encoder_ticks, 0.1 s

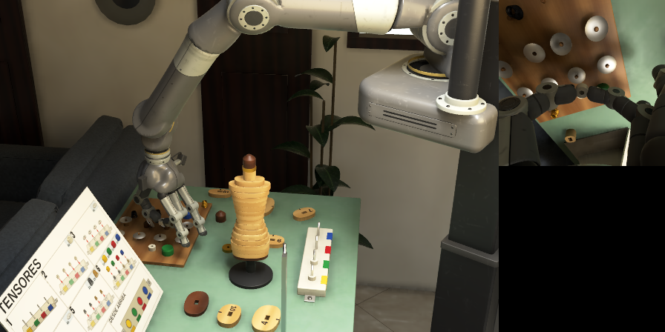R joints -46 77 -24 75 -127 -41 11, 597 315 68, 1 1 -100, -100 -7 -1, 12, tips 0 -19 158, 30 103 172, 0 17 160, -30 100 174. Torso joints 969. Base. Camera -520 1336 981, 56 -69 -45, -78 -63 -1
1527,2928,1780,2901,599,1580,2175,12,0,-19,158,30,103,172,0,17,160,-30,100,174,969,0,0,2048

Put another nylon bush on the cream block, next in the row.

1557,2878,1808,3019,598,1651,2022,0,0,-17,156,30,100,174,0,13,158,-30,100,174,969,0,0,2048
